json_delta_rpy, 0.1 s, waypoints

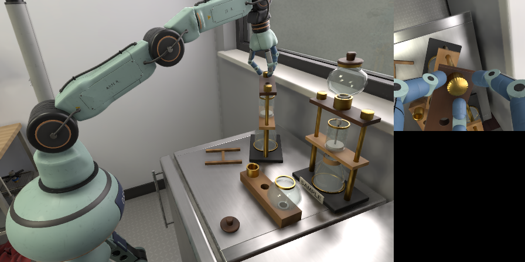R 714 95 304, 19 2 -98, 70 -71 12, 36, tips 0 -26 146, 22 13 147, -22 13 147. Base. Camera 197 -715 589, 23 85 -48, 94 -32 -11

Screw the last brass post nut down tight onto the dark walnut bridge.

{"arm": {"position": {"x": -0.1, "y": -0.4, "z": 0.7}, "rotation": {"roll": -2.6, "pitch": 0.0, "yaw": 14.7}, "grip": 0.26, "thumb": {"thumb_x": 0.0, "thumb_y": -0.1, "thumb_z": 0.0}, "index": {"index_x": -0.3, "index_y": -0.1, "index_z": -0.1}, "middle": {"middle_x": 0.1, "middle_y": 0.0, "middle_z": 0.0}}, "base": {"forward": 0.0, "left": 0.2, "turn_left": 0.0}}
